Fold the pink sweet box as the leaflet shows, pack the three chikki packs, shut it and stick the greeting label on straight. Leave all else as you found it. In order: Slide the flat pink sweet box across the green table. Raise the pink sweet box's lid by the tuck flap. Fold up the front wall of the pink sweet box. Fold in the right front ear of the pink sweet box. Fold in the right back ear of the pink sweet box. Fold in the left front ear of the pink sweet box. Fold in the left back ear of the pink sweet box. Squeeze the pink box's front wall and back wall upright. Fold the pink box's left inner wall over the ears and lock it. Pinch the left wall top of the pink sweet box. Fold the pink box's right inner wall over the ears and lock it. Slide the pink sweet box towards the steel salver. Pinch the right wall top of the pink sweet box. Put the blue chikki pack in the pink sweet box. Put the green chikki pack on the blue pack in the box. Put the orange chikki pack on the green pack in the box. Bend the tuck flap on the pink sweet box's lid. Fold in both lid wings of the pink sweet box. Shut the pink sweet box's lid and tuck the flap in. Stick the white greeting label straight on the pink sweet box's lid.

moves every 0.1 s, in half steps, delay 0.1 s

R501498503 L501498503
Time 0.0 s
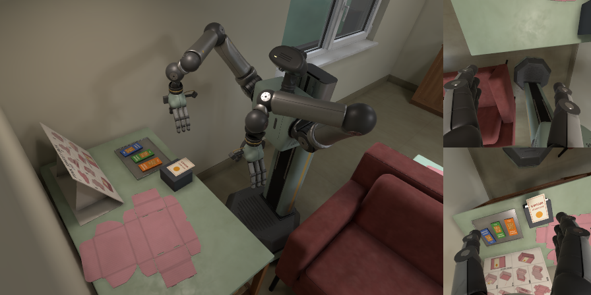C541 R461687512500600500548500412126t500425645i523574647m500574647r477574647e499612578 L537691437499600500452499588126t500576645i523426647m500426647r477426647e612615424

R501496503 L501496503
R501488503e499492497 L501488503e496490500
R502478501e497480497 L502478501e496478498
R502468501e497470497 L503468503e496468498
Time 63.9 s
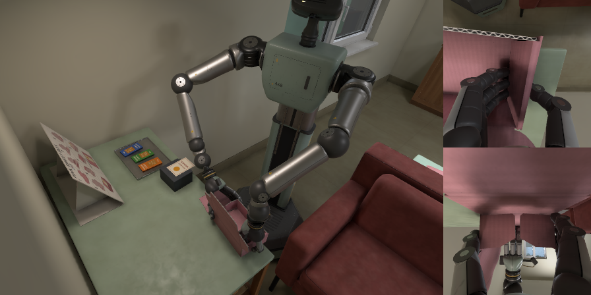C541 R520751438548557433578506562126t500426645i523565650m500573647r477571647e466655536 L546754396501600501559500419023t500521644i523479646m500480646r477479646e601638424

Rt500504502m500497502 L500500504t500492498i500502500m500503500
Rm500496502r500495502 Lt500495499i500499500m500501500r500502499
Rt500505502 Lt500497500r500501500
Rt500505502r500494502 Lt500496499r500502500
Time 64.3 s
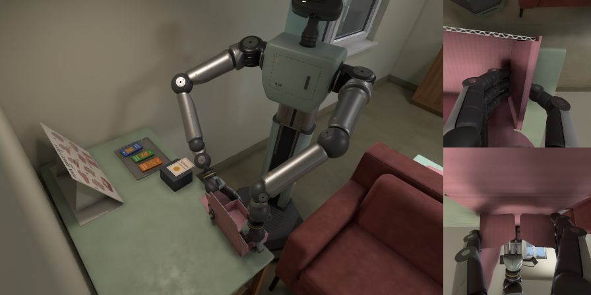C541 R520751438548557433578506562126t500425645i523565649m500573648r477572647e466655536 L546754396501600501559500419021t500520644i523481645m500481646r477481646e600638424

Ri500503499 L501500503t500487495i500504499m500504498r500506498
Rm500495501 L503500499t500485495i500505499m500505499r500507498
Rt500506502r500494502 L503500499t500484494i500506498m500506498r500508497
Rr500493502 L502500501t500485495i500505499m500506499r500508498
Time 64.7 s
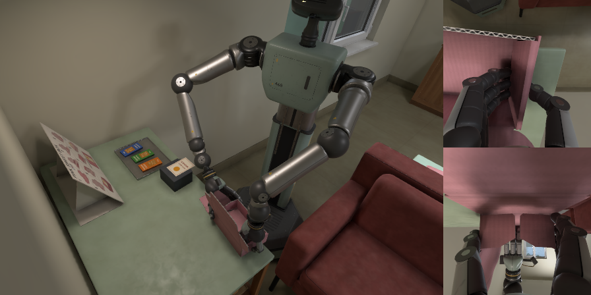C541 R520751438548557433578506562126t500425645i523565649m500572648r477571647e466656536 L546754395501600501559500419018t500518644i523483645m500483645r477482646e600638424

L502498501t500486494i500504499m500506498r500508498
Rm500495502 L504498502t500486494i500504499m500506498r500508498
Rt500506503 L502496501t500486494i500504500m500506499r500507498
Rr500493502 L502498501t500486494i500504499r500507498
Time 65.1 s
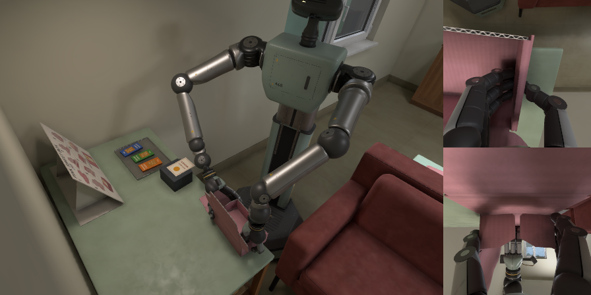C541 R520751438548557433578506562126t500426645i523565649m500572647r477571647e465655536 L547754394501600501559500419007t500512642i523488644m500488644r477488644e601639424

Ri500503500m500494502 Lt500486494i500504499m500505499r500507498
Lt500485494i500505499m500506498r500509497
Rt500507503 Lt500484493i500506498m500507498
Rt500508503i500503499 Lt500483492i500506498m500508497r500510496
Rr500493503 Lt500482491i500507497r500511496
Lt500481491i500508497m500509497
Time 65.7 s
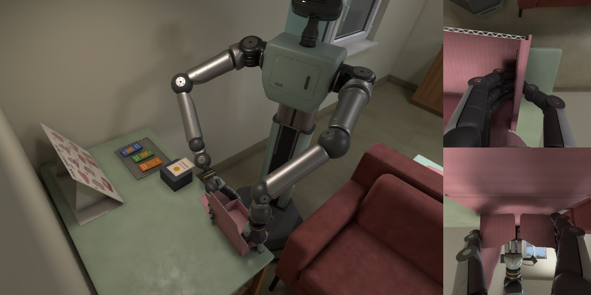C541 R520751438548557433579506562126t500426646i523566649m500572647r477571647e465655536 L547754394501600501559500419004t500511643i523490644m500489645r477489645e601639424

Rm500493502r500492503 Li500509497r500512496
Ri500503499 Lt500480489i500509496m500510496r500512495
Lt500478489i500510496m500511496r500513495
Rt500508503r500491503 L498504504496500498500
L498510504493500497500
L498518504493502497500e485524515
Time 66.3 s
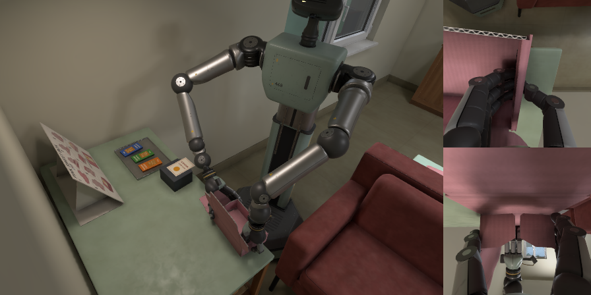C541 R520751438548557433579506562126t500426646i523566649m500572647r477571647e465655536 L547754394502600499559498419003t500511643i523490644m500490645r477489645e600639424

Ri500504499 L500524504e486532513
Rt500509503 L501528503497500497500t500477487i500508497r500512495e483532519
Rm500493503r500491503 L500534504495500496500
L500536504492500494500
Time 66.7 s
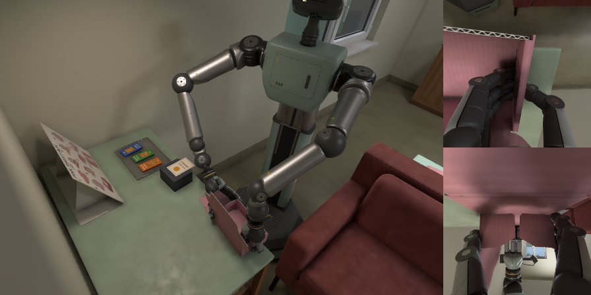C541 R520751438548557433579507562126t500425646i523565649m500572647r477571647e466656536 L547754394505600495559493420003t500511643i523491644m500490645r477489645e599641426

Rt500510503 L500536504489500491500
Rr500491502 L500534504491500492500
Rm500493502 L501532503493500495500
L504526502502500501500
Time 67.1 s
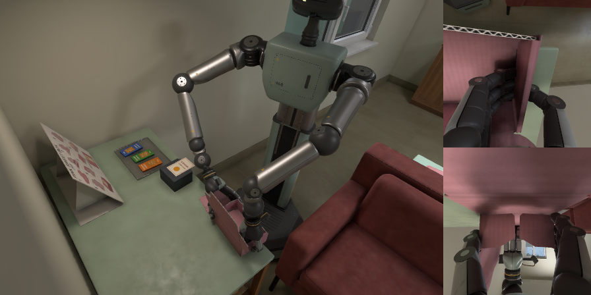C541 R520751438548557433578506562126t500426646i523565649m500572648r477570647e466656536 L547755394510599488558484420003t500512643i523491643m500491644r477490644e595642428

L504520502512500507500
Ri500505498 L504514500517500512500
L504508500515500511500
Rm500492502 L504504502513500510500
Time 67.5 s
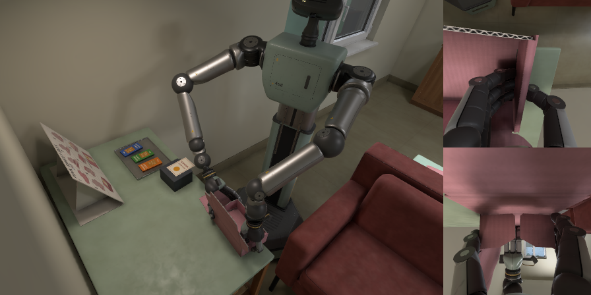C541 R520751438548557433578506562126t500427646i523566649m500572648r477570647e466656536 L547754394505600495559493420003t500512643i523491644m500490645r477490644e598641426

Rr500491503 L502502501510500507500
L501502503
hold
Ri500504499
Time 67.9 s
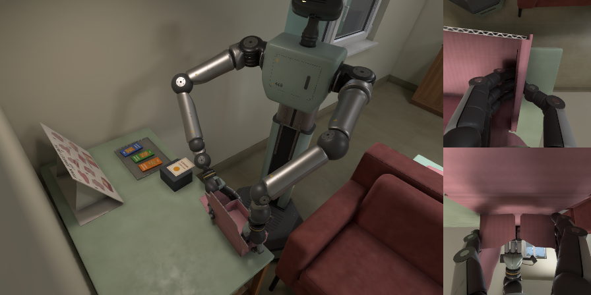C541 R520751438548557433578506562126t500427646i523566649m500572647r477571647e466656536 L547754394501600500559499419003t500511643i523490644m500490645r477489645e601641424

Rm500491503
Lt500483492i500507498m500509497r500509497
Rt500508504r500490504 Lt500494498i500502499m500503499r500503499
Lt500501500i500499500m500499500r500499500
hold
Ri500504499m500491503 Lt500500499i500499500m500499500r500499500
Lt500500499i500499500m500499500r500499500
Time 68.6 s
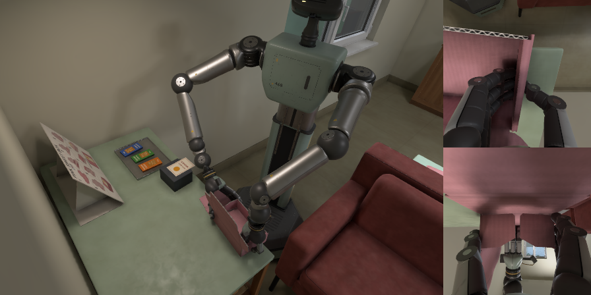C541 R520751438548557433579506561126t500425646i523566649m500572647r477571648e466656536 L547754394501600500559499419008t500514643i523489644m500489645r477488645e601641424

Lt500501499i500497500m500497500r500497500
Lt500505500i500493500m500492500r500493500
Rt500511503 Lt500508501i500492501m500490501r500491501
Rr500489503 Lt500509502i500493502m500493501r500492501
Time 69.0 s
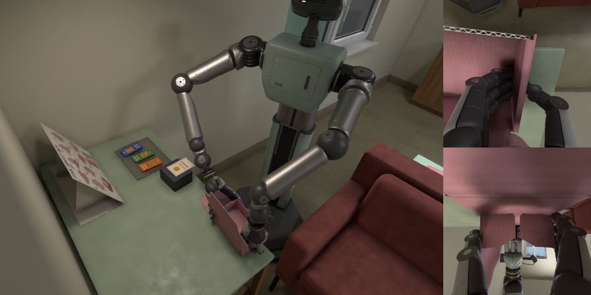C541 R520751438548557433579507561126t500425646i523566649m500572647r477571648e466656536 L547755395501600500559500419016t500517643i523485644m500484645r477483645e601641425

Rm500491503 Lt500506502m500497501r500494501
Lt500502501i500497502r500499501
Ri500503499 L504496502i500498501r500501500
L504494502r500502500
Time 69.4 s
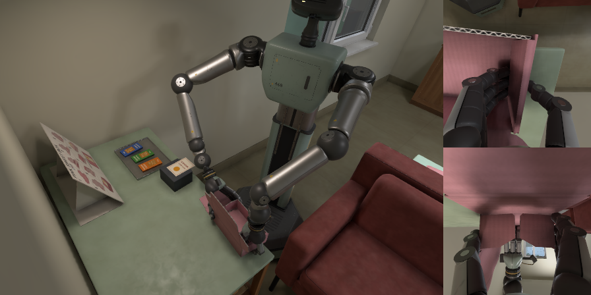C541 R520751438548557433578506562126t500427646i523566649m500572648r477570648e466656536 L547755394501600500559500419027t500523645i523479647m500478647r477477647e601641424

L504494502i500501500
Rt500510504 Lm500501500
L502498501r500502500
hold
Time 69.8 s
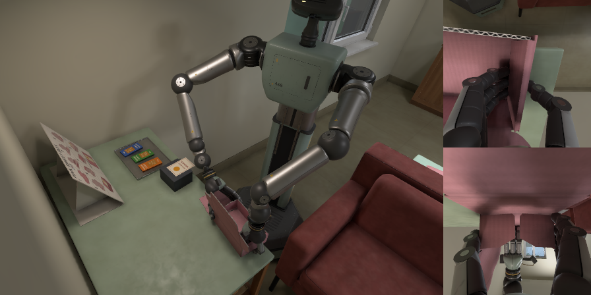C541 R520751438548557433578506562126t500426646i523566649m500571648r477570648e466656536 L547754395501600500559500419027t500523645i523479647m500478647r477478647e602641424

Rm500491503
Lr500502500
hold
L504498500
Rt500511504 L506498501
Rr500490502
Lr500502499
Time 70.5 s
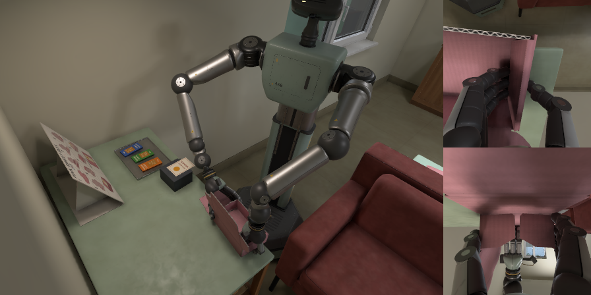C541 R520751438548557433578506562126t500426646i523566649m500572648r477570648e466656536 L547754394501600500559500419027t500523645i523479647m500479647r477479647e602640424

hold
Rr500491503
Rt500495498i500500501m500504499r500501501
Rt500493496i500497502r500499501
Rt500491495i500494503r500498502
Rt500493496i500496503r500498502
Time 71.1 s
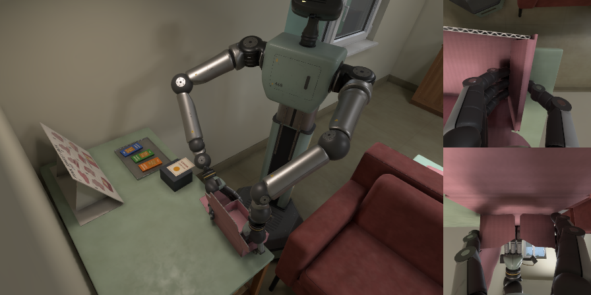C541 R520751438548557433578506562126t500422644i523566650m500574647r477572647e466655536 L547754394501600500559500419027t500523645i523479647m500479647r477479647e602640424

Rt500498499i500498501m500499500
Rt500505502i500506498r500499501 L504498502
R499504502
hold
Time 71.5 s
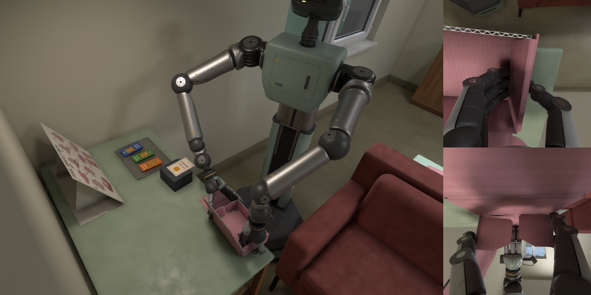C541 R520751438549557433578506562126t500417641i523564651m500574647r477573648e466655536 L547754394501600500559500419027t500523645i523479647m500479647r477479646e602640424

hold
Rt500507504i500514494r500502498
Rt500509506i500517493r500505497 Lr500501500
Rt500508505i500517493r500506496
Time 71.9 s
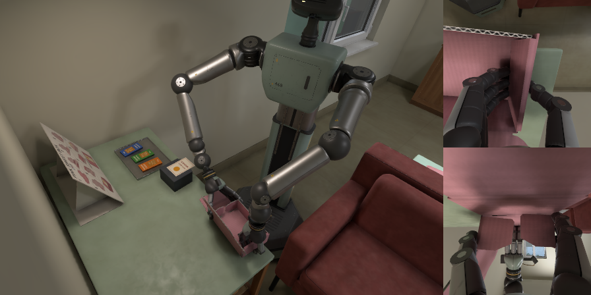C541 R520751437548557433578506562126t500421643i523571649m500575647r477576646e466655536 L547754394501600500559500419027t500523645i523479647m500479647r477479646e602640424

Rt500512506i500510495m500499501r500502498
Rt500510504i500497502r500496501
Rt500507503i500495503r500491504 Lt500499500
Ri500498501r500490504 L502498501t500499500i500504500m500504500r500499500
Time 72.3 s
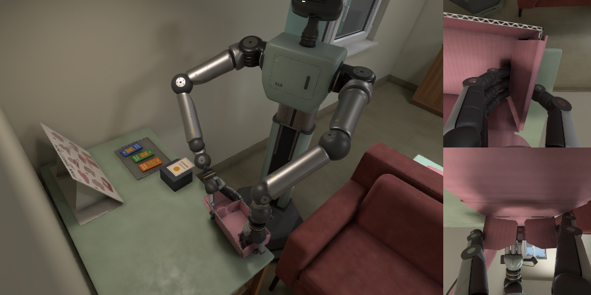C541 R520751438548557433579507562126t500427647i523581645m500575647r477581643e466656536 L547754394501600500559500419027t500524645i523479647m500479647r477479646e602640424

Rt500504501 L503498499500502500500i500506500m500505500
R503498499i500502499r500494503 L501498498m500505500
R505498498501502498500r500496502 L501498498499504502500m500500499
R506496496501504498500 L503498499t500489497i500505498m500505498r500505499
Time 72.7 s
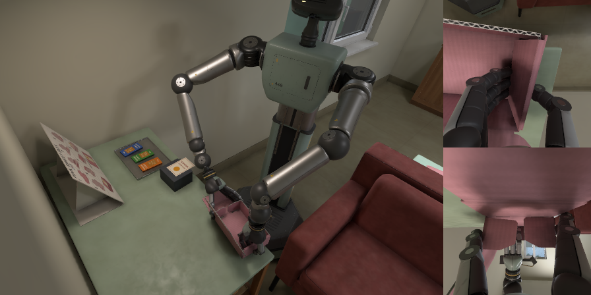C541 R520751438548557433578506562126t500428647i523580645m500574647r477578644e466656536 L547754394501600500558500419024t500524645i523483647m500482647r477479646e602640424

R509494495503504499500r500495502 L503498499500502500500t500479491i500510496m500510496r500511497
R509494495503504497500 L503498499500502500500t500471486i500514494m500515495r500515495
R508492492502504496500 L499498502502504501500t500475488r500511496
R507492490501506498500t500503501m500499500 L498496504t500479490i500509497m500510497r500509497
